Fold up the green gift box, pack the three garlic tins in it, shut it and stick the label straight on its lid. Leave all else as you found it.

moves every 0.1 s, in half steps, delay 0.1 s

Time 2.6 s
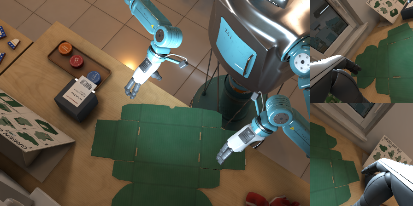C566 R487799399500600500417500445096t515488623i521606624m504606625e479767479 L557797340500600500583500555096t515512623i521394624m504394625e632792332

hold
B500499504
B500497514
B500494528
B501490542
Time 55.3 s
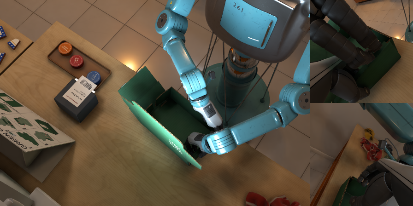C566 R544825371501600502555501417036t515521624i521572625m504572625e511791457 L533840351503596474572480433012t515465624i521437625m504438625e609782376

R488544511
R488550511
hold
hold
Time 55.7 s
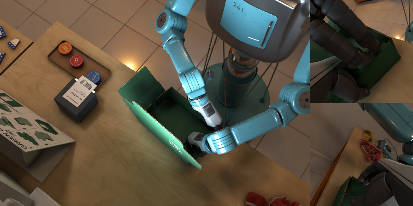C566 R543825371502600499555498417036t515521624i521572625m504572625e510792458 L533840351503596474572480433012t514465624i521438625m504438625e609782376

R491540508512500507500i499501502 Lt501497499i500502500m501503500
R492530506 Lt501491497i499506499m501505499
R495520503 L501500496506500505500t502484495i499510497m501507498
R496512502 L502500494511500512500t502483494i499510496m500507497
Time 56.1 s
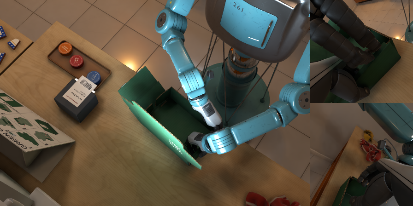C566 R543824372502600500556499417036t515521624i521572626m504572625e510792457 L533840351502597474572480433010t515464624i521439625m504439625e609782376

R500504500 L502498494514500514500t502483494i500510497m500508497
R501496498 L504498495514500514500
R501494498 L500498497510500510500
Ri500500499 Li499510496m500508496
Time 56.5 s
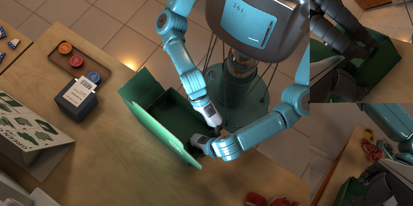C566 R543824372500600503556503417036t515521624i520573627m504572625e511791456 L533840350494598483573493432007t515462623i521440625m504440625e611784375

Ri501500499 L499500502i499510496m500509496
Ri501500499
hold
R497504500 L500500500498500499500
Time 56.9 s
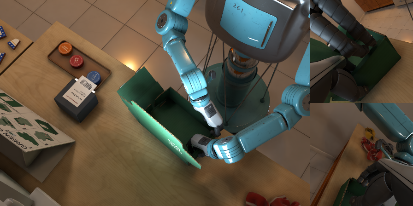C566 R543823372499600504555504417036t515521624i521572625m504572625e511790455 L533840350492598484573495432005t515461623i521441624m504441625e612784376

R494508501500498500500 L500502500495500496500
R493514502 L499502502495500493500
R495516503 L499502502495500493500
R493520505 L499502502495500493500
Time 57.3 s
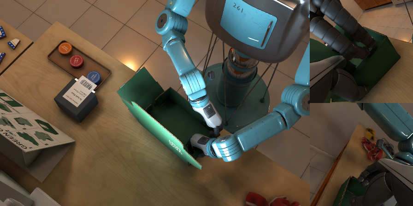C566 R543824372500600503556503417036t515521624i522573625m504572625e511790456 L533840350495598481573490432005t514461623i521441624m504441625e611783376

R492526506 L499502502494500495500
R491532508 L499504502494500495500
R491538508i499500501 L499504502495500493500t503484494i500510496
R490540510 L497504500497500495500t503481493i500512496m501509496
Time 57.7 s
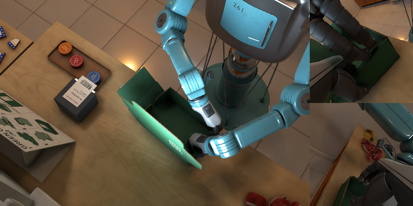C566 R543825372501600501556500417036t515521624i521572625m504572625e510791457 L533840351499597477572484432005t514461623i521441624m504441625e610783376

Ri499500501 Lt504479491i499514495m501510496
Lt504477490i499514494m501510495
L500504500
hold
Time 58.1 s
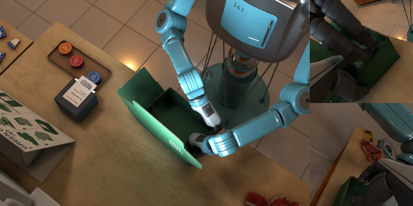C566 R543825372502600500557499418036t515521624i521572625m504572625e510792458 L533840351500597476572483433004t515461623i521442624m505442625e609783376

R489540507i500500502
R488542508 L500506500
R488546508
L500506500
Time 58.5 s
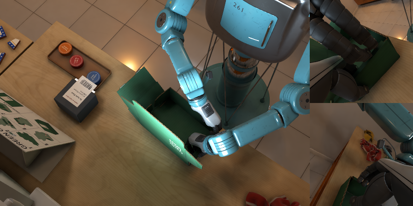C566 R543825372503600500557498418036t515521624i521571625m504572625e510792458 L533840351500597476572483433004t515461623i521442624m505442625e609783376

hold
Ri499502501
R488546511
hold
hold
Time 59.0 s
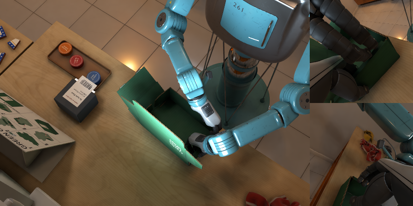C566 R543825372503600500557498418036t515521624i521572625m504572625e510792458 L533841351500597476572483433004t515461623i521442624m505442625e609783376

R493526505511500509500t500494500i499508501m500506500 Lt504480491i499512495m500509495
R495504503t500493500i499511501m500507500 Lt503482493i499511496m500508496
R484482513i499511501 L500504500503500500500t503483493i499510496
R470462527i499510500 L500502500503500503500t503484494i499509496
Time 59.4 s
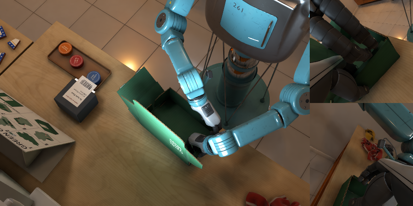C566 R541824373500600503557503418049t515515624i520581626m504578625e509791458 L533841350500597477572484432005t515461623i521442624m505442625e610783376

R449446543499500502500i500501499 L500500500t503485495i499509497m500507497
R432448555494500501500i501496499 L502500501502500501500
R418464559487504500500 Lt502491497i500505498m500505497
R408478559477506499500 L501502498t502492497
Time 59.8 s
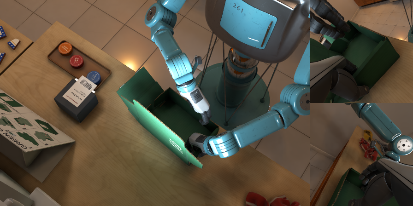C566 R528814383500600498556499417051t515514624i521580625m504579625e498792468 L533840351499598478572485432005t515461623i521441625m504441625e610783376

R401486558473506498500
R399488560473506498500
R401490558473508498500
R402490557473508498500
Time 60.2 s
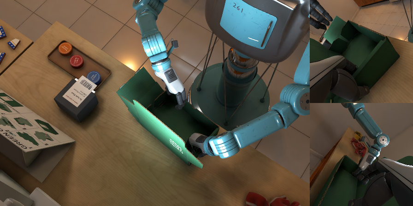C566 R507811395500598478551481416050t515514624i521580625m504579625e488796490 L533841350499598478572485432006t515462623i521441624m504441624e610783376

R400490555472506500500
R399490557470506499500
R401494558471508497500
R402500559474510497500
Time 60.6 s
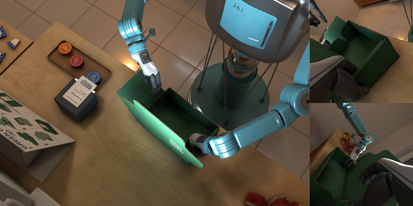C566 R486808406500591457547463420050t515514624i521580625m504579625e485796511 L533841350499598478572485432006t515462623i521441624m504441624e610783376

R404510563474510497500
R409520567474510494500
R410526569472512493500
R417526564475512493500
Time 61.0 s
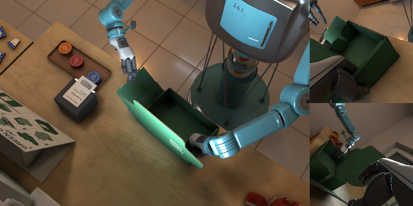C566 R466811420499580441539445426050t515514624i521580625m504579625e489798526 L533841350499598478572485432006t515462623i521441624m504441624e610783376

R447518539485508496500
R481508513
hold
hold
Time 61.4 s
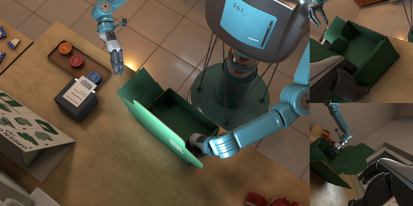C566 R459813425499576435535440428050t515514624i521580625m504579625e491800528 L533841350499598478572485432006t515462623i521441624m504441624e610783376

hold
hold
R501500498
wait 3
R500538497
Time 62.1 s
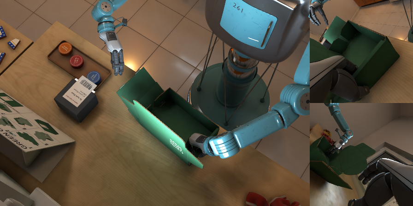C566 R460813425499576436535440428050t515514624i521580625m504579625e491800528 L533841350499598478572485432006t515462623i521441624m504441624e610783376

R501574496
R504588493
R509576489
R523540475502498501500
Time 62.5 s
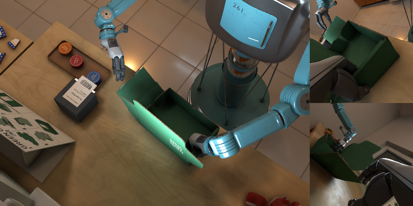C566 R460827423499576435535440428050t515514624i521580625m504579625e496806523 L533841350499598478572485432006t515462623i521441624m504442624e610783376

R539502462502496501500
R544468453503490503500
R545452452504484501500
R543448450506480502500
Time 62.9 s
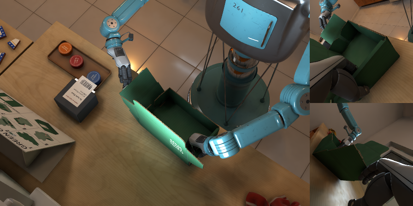C566 R467827417500577436538441429050t515514624i521580625m504579625e496807520 L533841350499597478572485432006t515462623i521441624m504442624e610783376

R547456448506480502500
R551464444504480501500
R554472441504482501500
R555486439507482504500
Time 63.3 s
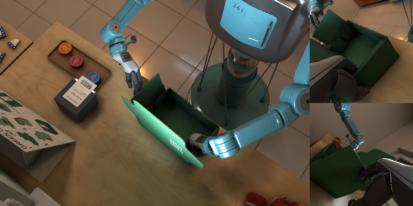C566 R477818406508580440549444433050t515514624i521580625m504579625e491803511 L533841350499597478572485432006t515462623i521441624m504442624e610783376

R557502440509482505500
R550512445515484507500
R544514453518486512500
R535516461523488516500
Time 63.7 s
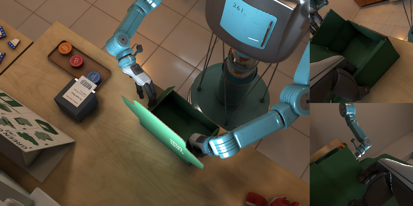C566 R488818394512584448559451436049t515514624i521577625m504579625e491801497 L533841350499597478572485432006t515462623i521441624m504442624e610783376

R527518470526490519500i500504501 Lt500491498i499504499m500504499
R511516483529492521500
R496514492529494524500i501504501 Lt501491497
R490514497525496523500 Lt501489496i500506498m500505498
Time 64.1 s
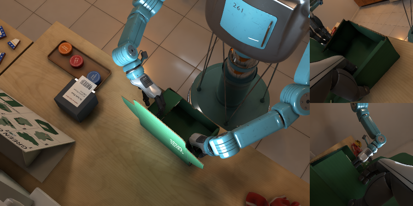C566 R493821388502594467570475433050t515514624i521580626m504579625e488794484 L533840350499597478572485432006t515462624i521441624m504442625e610783376

R488520498522496521500 Lt501491497i500505499
R494538498i500499500
R502554494503498503500i500498499
R507562495500500500500i500497499
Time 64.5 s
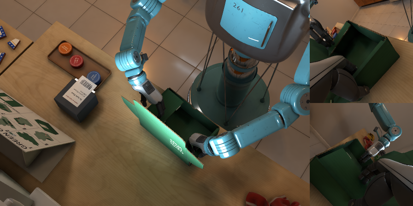C566 R491827388492597479574492433051t515514624i522582626m504579625e489792480 L533841350499598478572485432006t515462624i521442625m504442625e610783376

R505556497503502503500 Lt501489496i500505498
R503534497i500498500 Lt501487495i500506497
R501514498 Lt501489496i500505498
Lt501491497i500504498
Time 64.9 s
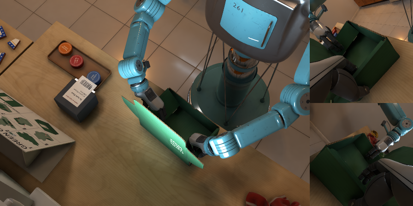C566 R492836387491598480573493432051t515514624i521580625m504579625e491794480 L533841350499598478572485432005t515462623i521442624m504442625e610783376

hold
hold
R495504503505500504500i500500501m500496500 Lt500495499i500502500m500502499
R489508507509500505500 Lt499500500i500500501m500501500
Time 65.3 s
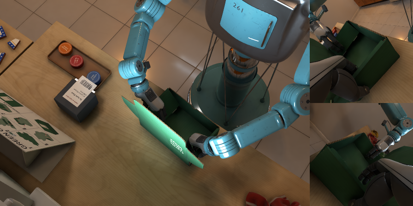C566 R492836387491598480573493432050t515514624i521579625m504579625e491794480 L533841350499597478572485432006t515462624i521441624m504442625e610783376

R488510508510502503500m500496500 Lt500501500i500499500m500499500
R490510510509502505500t501507499i500495499m500499499 L500498500t500501500i500498500m500498500
R492508506509502508500t501507500m500499500 L500490500t500502500i500498500m500497500e506492492
R495506503511502509500t500507500i500495499m500498500 L500476500499498502500t500503500i500497500m500497500
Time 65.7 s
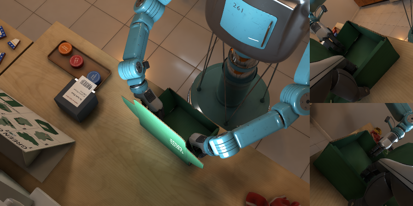C566 R490838389487598487573500432045t515517624i521578625m504577625e491793479 L533840351499598478572485432010t515464624i521439625m504440625e610782375

R496504502511502509500t500504500i500495500m500497500 L503444503493494512500t500510500i500491500m500491500
R497504503508502509500t500504500m500497500 L507416511491490521500t501512500i500486499m500488499
R497504503508502509500t500504500i500495500m500497500 L511410527495486519500t501510500i500489500m500489499
R499506502510502510500t500504500m500497500 L509422543503486513500t500506500i500497500m500496500
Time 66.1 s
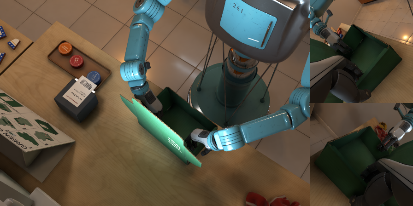C566 R489839390481598494571510431036t515522624i521574625m504574625e491792477 L534827352491596473577489437031t515474624i521427625m504429625e622782371

R499508502510504510500t500505499i500495499m500496499 L503446559516488500500i500502501m500500501
R500508500510504510500t500505499i500495500m500496500 L502466574526488488500m500502501
R500504500t500506499i500495500m500497500 L497478583530488483500
R500500500498498499500t501506499i500496500m500497500 L493482585530488483500
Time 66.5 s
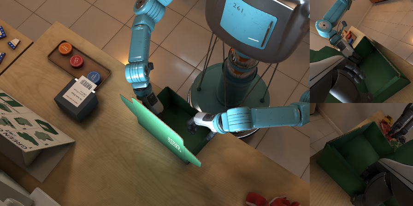C566 R489840391474597500569519430029t515526624i521570625m504570624e491791475 L535817364494598481582495443036t515478624i521427625m504427625e624782370

R499500502495498496500t501509498i500495499m500497499 L474490585526490488500
R499500502495498493500t501510498i499494499m500496499 L453498586518494491500
R500500500495498493500t501510498i499493498 L436508582
R498500499494500495500t501510497i500492498m500496499 L425512576
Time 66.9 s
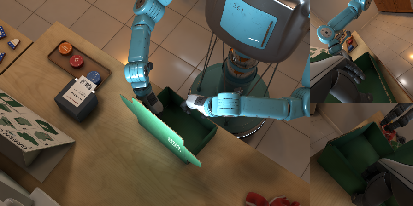C566 R489840391476597499570516431025t515528623i521568625m504568624e491791476 L530815382504600499585496448036t515478624i521428626m504428625e616783373

R500500500495500496500t501512497i500491498m500496499 L423516572
R499500502495498496500t501513497m500496499 L428518565e437494536
R499500502495498493500t501513497i499491498m500495499 L444524552
R499500502495500493500t501514496i499490497m500495499 L462528536
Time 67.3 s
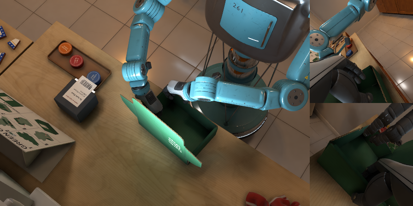C566 R489840391480598494571510431022t516529623i521567625m504566624e491792478 L513819399505600499585496448036t515478624i521428626m504428625e599782382

R499500502495500496500t501515496i500489497m500494499 L482522519
R500500500495498496500t502516495i500488497m500493498
Rt502517495i500487497
Rt502519494i499487496m500492497
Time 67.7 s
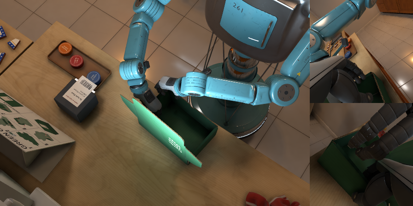C566 R489840391484598491572505431020t516530623i521566625m504565625e490793479 L509822402504600499585496448036t515478624i521428626m504428625e597783384

hold
Rt502521493i499485495m501492497
hold
Rt502523492i500485495m500492497
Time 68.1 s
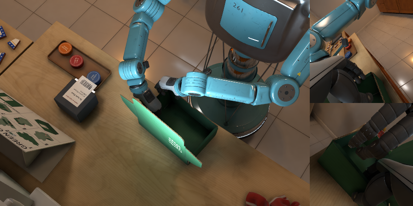C566 R489840391484598491572505431019t515531623i520565625m504565625e490793479 L509822402504600499585496448036t515478624i521428626m504428625e597783384

hold
Rt502524491i500483494m500490496
hold
hold
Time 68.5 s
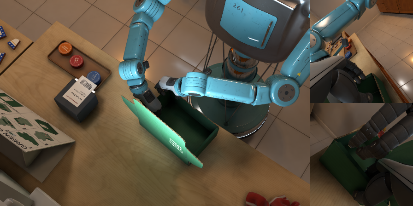C566 R489840391484598491572505431013t516535623i521563624m504563624e491793479 L509822402504600499585496448036t515478624i521428626m504428625e597783384

Rt502518493i499486495m501492497
hold
Ri499486495m500492498 L501502498
L504504495
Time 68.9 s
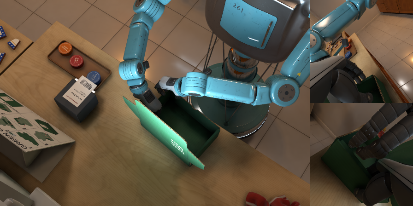C566 R489840391484598491572505431004t516540622i522559624m505559624e491793479 L509822402504600499585496448036t515478624i521428626m504428625e597783384

R501500498t502518493i499485495m500491497 L505506497
L504508498500502500500
R501500498t502520492i498485494m501491496
R501500498499502502500 L500504500
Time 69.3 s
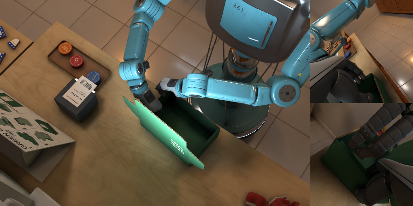C566 R489840390484598491572505431004t516539622i522558624m504558624e491793478 L510823402504600499585496447036t515478624i521428626m504428625e598784384

L500502500
hold
hold
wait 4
R500500500502500501500 L500506500
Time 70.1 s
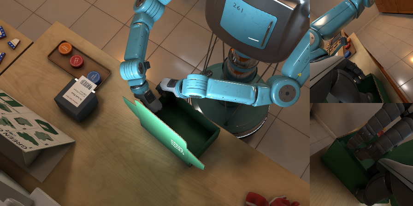C566 R489840390483598490572505430004t515539622i520558624m505558624e491793479 L510824402504600499585496447036t515478624i521428626m504428625e598784384

R500502500505500504500 L500512497
R501502498506500505500 L503516497
R501504498506500505500 L505522494
R501506498503500505500 L506528492
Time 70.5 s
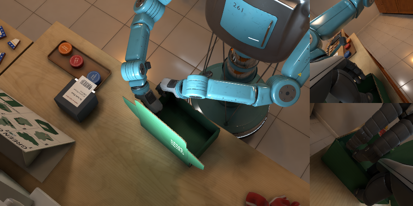C566 R489840390480598494571510431004t515539622i520558624m505558624e491792477 L510825402503600500585498447035t515478624i521429625m504428625e598785384

R501506498503500505500 L506532492
R501506498506500505500 L509538492i499498501
R501508498506500505500 L512544489i499497501
hold
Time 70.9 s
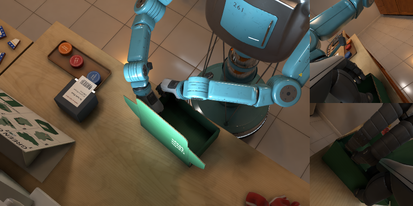C566 R489840390476597497571515431004t515539622i520558624m505558624e491791476 L510825402501600502585500447035t515478624i521429624m504428625e599786384

L509542489
Li499497502
hold
hold
R498504499t502511496i500492497m500495498 L504520495t500504500i499491502m500496500
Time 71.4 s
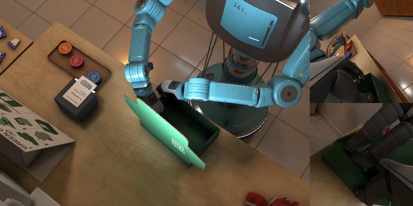C566 R489841390476597497571515431004t515539622i520558624m505558624e491791476 L510825402500600502585501447035t515478624i521429625m504428625e599786384

Rt500501500i500499500m500499500 L503498497i499490502
R500502500t500499500i500501500m500501500 L509470489i499490502
Rt500499500i500502500m500502500 L522442477497496497500i500492501
R500500500t500499500i500502500m500503500 L541428456504488501500i501501499
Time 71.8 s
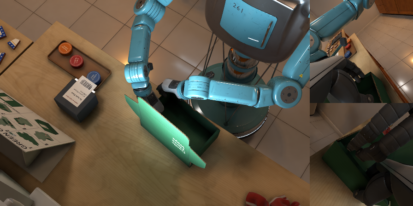C566 R489841390476597497571515431008t515536623i520560625m505559625e491792476 L513819399504600500585497448046t515482624i520419627m504424625e600783382

R500498500t500498500i500503500m500503500 L555434439512480502500i501505499
Rt500490500i500510500m500509500 L561442429516472503500
R500496500t500484501i500516500m500514500 L560450427519468502500
R500494500t500480501i501518500m500515500 L553458432520466504500
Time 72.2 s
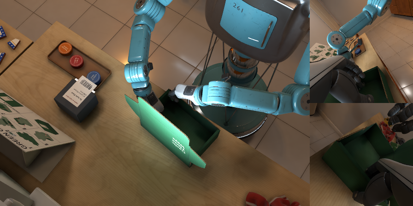C566 R489840390476597497571515431027t515527623i520570625m505569625e491791476 L525806386500599511594504465044t515482624i521423626m504424625e614782374

R500488500t500480501i501518501m500517501 L544466437520466504500
R502470501497502500500t500480501i501517501m499518501e488490505 L534474443519466505500
R502448501496502499500t500485500i500512500m499515500e481484508 L524478445519466505500
R503422503494500498500 L518484450519468505500
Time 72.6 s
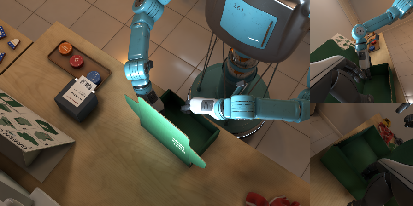C566 R489836390476597496570515431069t515505625i521590626m504588626e490790476 L532800375493597523599510487044t515482624i521423626m504424625e622782371

R501410508494504495500m500504500 L515486453520468504500e532498493
R476434532494516495500i500501500 L514488455520466504500
R447470558497528495500 L512488453517466504500
R429498574498536493500 L511488455517466504500
